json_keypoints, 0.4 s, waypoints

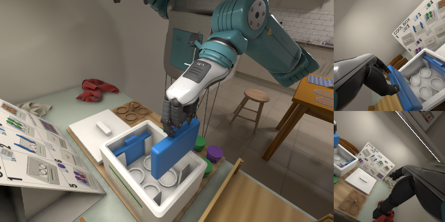R 405 -38 495, 0 0 -100, 100 0 0, 96, tips 15 -12 123, 21 106 124, 4 106 125. L 573 403 290, -1 0 -100, -100 -8 1, 24, tips 15 -19 124, 15 -72 125, 6 -44 63. Camera 764 555 501, -57 -58 -59, -75 66 8
{"right": {"points": [405.2, -37.7, 614.7, 347.2, -37.6, 494.7, 463.2, -37.7, 494.7], "thumb": [15.0, -12.0, 123.1], "index": [21.2, 105.6, 124.2], "middle": [4.0, 106.3, 125.3]}, "left": {"points": [573.9, 403.0, 410.3, 551.2, 401.3, 290.4, 595.4, 404.7, 290.2], "thumb": [15.1, -19.0, 124.4], "index": [14.7, -72.1, 125.1], "middle": [6.4, -44.5, 63.2]}}

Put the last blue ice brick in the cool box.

{"right": {"points": [405.0, -38.0, 614.8, 346.9, -38.0, 494.8, 462.9, -37.9, 494.8]}, "left": {"points": [586.3, 430.7, 397.6, 572.0, 430.1, 277.6, 600.7, 432.4, 277.6], "thumb": [16.2, -37.3, 120.4], "index": [17.1, -54.2, 120.4], "middle": [6.4, -44.5, 63.1]}}
